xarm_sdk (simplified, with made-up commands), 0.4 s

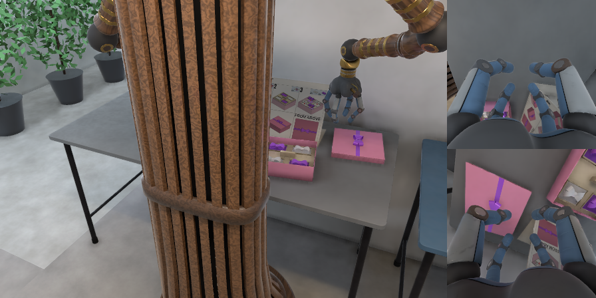R 590 -276 173, 0 1 -100, 25 97 1, 66, tips 0 -42 179, 43 0 179, 0 43 179, -43 0 179. L 502 343 189, 0 0 -100, 57 82 0, 52, tips 0 36 179, 36 0 179, 0 -36 179, -36 0 179. Base. Camera -864 -437 858, 77 38 -52, 43 -90 -3
right.set_servo_cartesian([590.2, -275.9, 173.2, 179.5, -0.1, 165.3])
right.set_gripper_position(285)
right.move_thumb(0.0, -42.4, 178.9)
right.move_index(42.6, 0.0, 178.8)
right.move_middle(-0.3, 42.7, 178.9)
right.move_ring(-42.8, -0.3, 178.9)
left.set_servo_cartesian([501.7, 343.1, 189.5, -179.9, 0.1, 145.0])
left.set_gripper_position(228)
left.move_thumb(0.0, 36.2, 178.8)
left.move_index(36.1, -0.2, 179.1)
left.move_middle(0.0, -35.9, 178.7)
left.move_ring(-35.9, 0.2, 178.7)
base.move(0.0, 0.0, 0.0)

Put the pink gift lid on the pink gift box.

right.set_servo_cartesian([641.6, -342.5, 134.4, 179.9, -0.1, 148.0])
right.set_gripper_position(286)
right.move_thumb(0.0, -42.5, 178.8)
right.move_index(42.5, 0.0, 178.8)
right.move_middle(-0.3, 42.9, 178.9)
right.move_ring(-43.0, -0.3, 178.8)
left.set_servo_cartesian([502.1, 343.0, 189.3, -179.9, 0.1, 145.0])
left.set_gripper_position(229)
left.move_thumb(0.0, 36.3, 178.8)
left.move_index(35.6, -0.2, 178.9)
left.move_middle(0.0, -36.4, 178.7)
left.move_ring(-36.8, -0.2, 179.4)
base.move(0.0, 0.1, 0.0)
